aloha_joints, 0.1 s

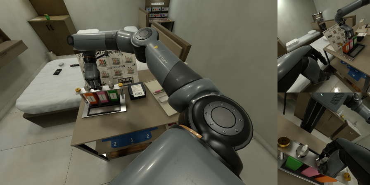R joints 97 39 -94 57 144 -96 -111, 595 -110 168, 1 -1 -100, -83 56 -1, 27, tips 16 25 123, 26 70 124, 6 67 124, -13 40 62. L joints 62 74 -33 70 121 -86 -28, 617 356 304, -16 -30 -94, -68 72 -12, 12, tips 17 -26 124, 25 -67 125, 6 -44 75, -13 -40 66. Torso joints 612. Base. Head -38 48. Camera 112 -48 565, 53 -41 -74, -62 -79 0
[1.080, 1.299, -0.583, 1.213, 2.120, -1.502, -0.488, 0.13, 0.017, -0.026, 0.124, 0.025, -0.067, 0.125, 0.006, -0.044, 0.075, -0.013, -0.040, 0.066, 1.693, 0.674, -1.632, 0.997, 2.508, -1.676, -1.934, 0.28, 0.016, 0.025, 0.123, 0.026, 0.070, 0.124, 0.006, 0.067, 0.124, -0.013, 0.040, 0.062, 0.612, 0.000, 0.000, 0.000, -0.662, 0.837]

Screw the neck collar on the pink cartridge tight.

[1.081, 1.299, -0.583, 1.215, 2.119, -1.503, -0.487, 0.13, 0.017, -0.026, 0.124, 0.026, -0.066, 0.125, 0.006, -0.043, 0.075, -0.013, -0.040, 0.066, 1.632, 0.898, -1.543, 1.278, 2.475, -1.364, -1.493, 0.13, 0.019, 0.041, 0.119, 0.025, 0.062, 0.123, 0.006, 0.061, 0.122, -0.013, 0.040, 0.059, 0.612, 0.000, 0.000, 0.000, -0.662, 0.837]
